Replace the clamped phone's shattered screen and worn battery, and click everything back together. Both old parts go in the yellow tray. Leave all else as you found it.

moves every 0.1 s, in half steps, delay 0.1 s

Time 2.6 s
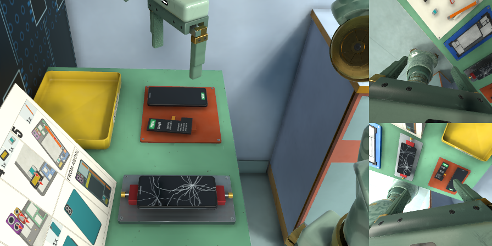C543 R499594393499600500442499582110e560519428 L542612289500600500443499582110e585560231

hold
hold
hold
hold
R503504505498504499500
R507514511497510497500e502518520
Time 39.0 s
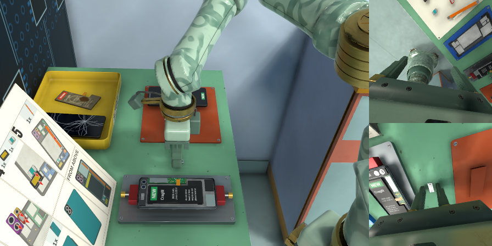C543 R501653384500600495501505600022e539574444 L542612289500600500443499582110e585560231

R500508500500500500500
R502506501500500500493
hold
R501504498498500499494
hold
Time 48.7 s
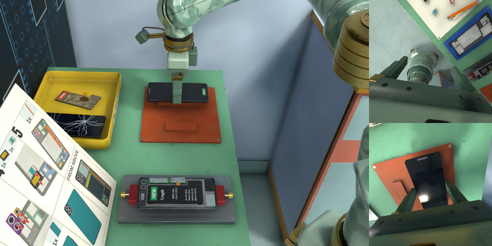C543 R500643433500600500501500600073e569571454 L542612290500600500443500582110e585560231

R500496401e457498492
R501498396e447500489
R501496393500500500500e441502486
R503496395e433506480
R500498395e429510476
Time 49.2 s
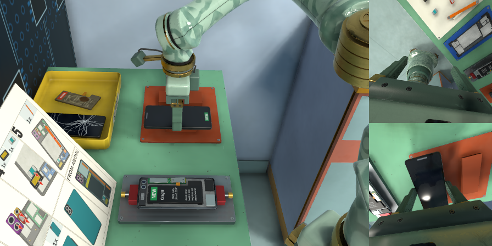C543 R500642406500600501501499600073e557571451 L542612290500600500443500582110e585560231

R500498395e422512468
R501496396500500500500e420516464
R501496396
R500496395
R500498398
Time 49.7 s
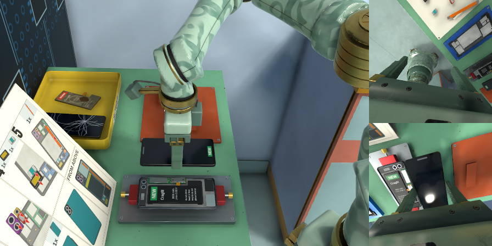C543 R500642378500600501501499600073e536574442 L542612289499600500443500582110e585560231

R501500412
R501504430
R501512459
R501516483
R501512496
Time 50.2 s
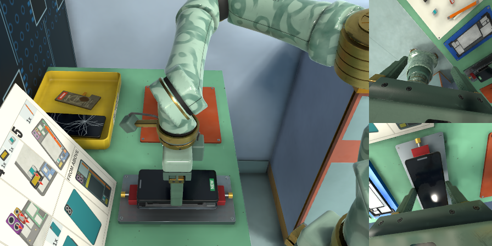C543 R501644359500600500501500600073e520579429 L542612289500600500443500582110e585560231

hold
hold
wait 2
R500504500
R499510502
R500512503
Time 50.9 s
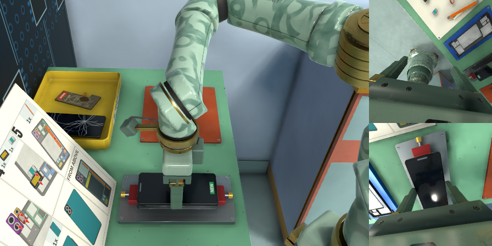C543 R500645359500600500501500600073e519580428 L542612289500600500443499582110e585560231

R502510501
R503506500
R500504500502500501510
hold
R500502500
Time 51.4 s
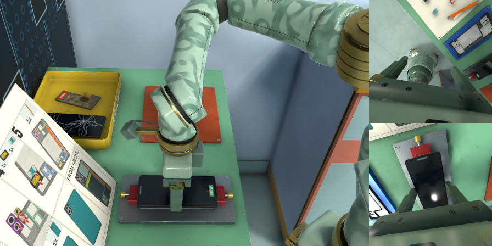C543 R500647359500600500501500600081e519581428 L542612289499600500443499582110e585560231

hold
hold
R502490501
R502482501
R500478500
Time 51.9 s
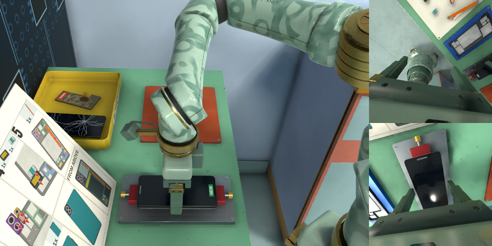C543 R500647359500600501501499600083e519581428 L542612289500600500443499582110e585560231

R500480500
R502488501
hold
hold
R500498500500498500460
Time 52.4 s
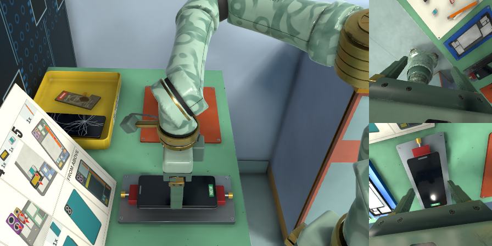C543 R500643359500600501501499600083e519580428 L542612289500600500443499582110e585560231

R500498500500498500460
R500500500500500500460
R502500501500500500485
hold
hold
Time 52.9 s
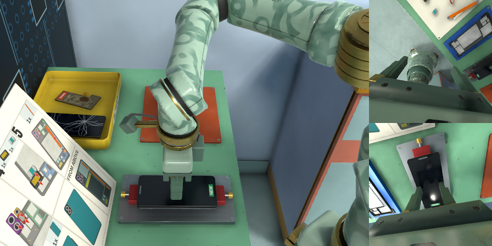C543 R500643359500600501500499600038e519580428 L542612289500600500443499582110e585560231

R501500498
R500508500
R500516500
R502516501
R502514501
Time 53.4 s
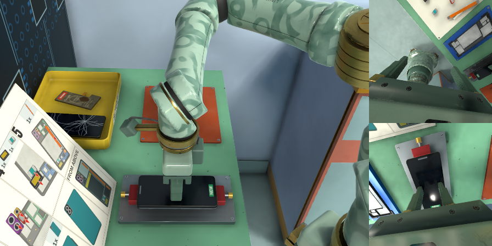C543 R500646359500600501500499600038e519580428 L542612289500600500443499582110e585560231

R500512500
R500516500
R500522500
R502526501
R500530500
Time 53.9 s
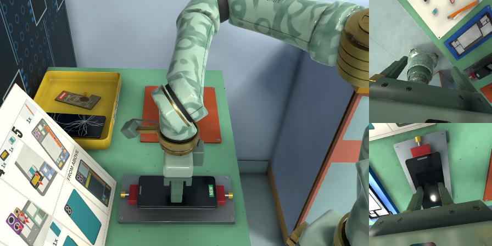C543 R500647359499600500500500600038e519580428 L543612290499600500443499582110e585560231

R500534500
hold
R500536500
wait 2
R500526500
R500512500
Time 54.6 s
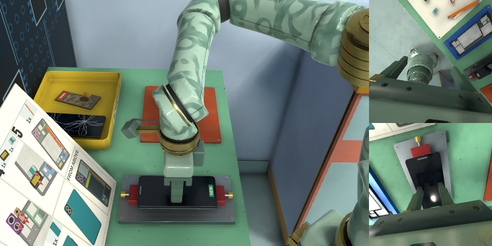C543 R500647359499600500500500600038e519581428 L543612290499600500443499582110e585561231

R500488500
R499462504500500500540
R500442521500500500540
R499442541500500500540
R494454566500500500533
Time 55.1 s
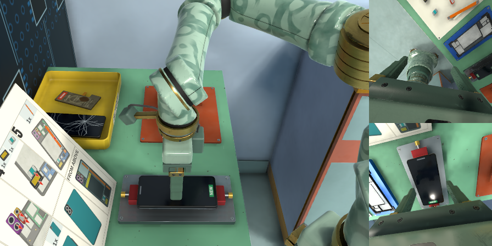C543 R500638362500600500500500600087e521579430 L542612289499600500443499582110e585560231

R492466580
R495472580
R496476570
R495482549e538498527
R497488531
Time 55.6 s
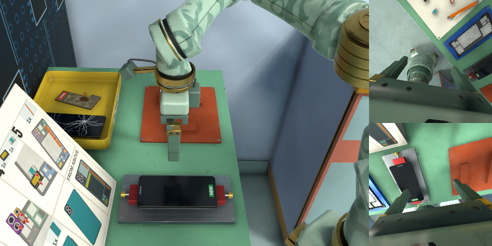C543 R498630381500600500500500600110e536573442 L542612289499600500443499582110e585560231

hold
hold
R500500500500500500500
hold
hold
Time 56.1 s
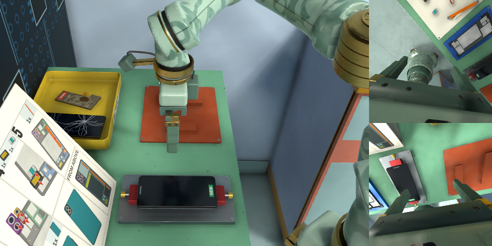C543 R498629384500600500500500600110e539574444 L542612289500600500443499582110e585560231

hold
hold
hold
hold
hold
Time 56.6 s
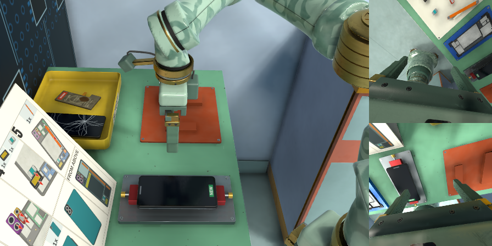C543 R498629384500600500500500600110e539574444 L542612289500600500443499582110e585560231

hold
hold
hold
hold
hold
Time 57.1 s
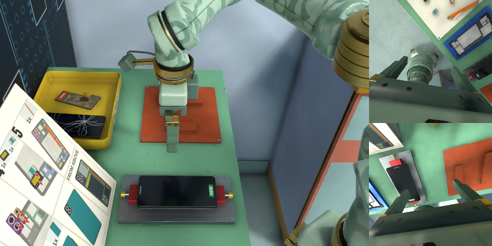C543 R498629384500600500500500600110e539574444 L542612289500600500443499582110e585560231

done
